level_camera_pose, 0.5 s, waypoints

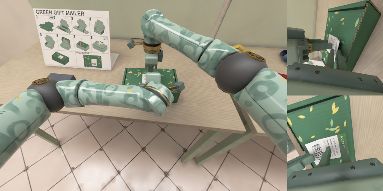R 32 357 436, 0 100 1, 4 -1 100, 28. L 31 349 360, 1 55 84, -3 84 -55, 8. Base. Camera 1226, 0 76 65, 100 0 0
R508589359500600501504499600028 L508587340501555584497584445008 B500500500

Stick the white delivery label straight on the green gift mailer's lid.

R508591359500600500504499600028 L504583336501556583496583445014
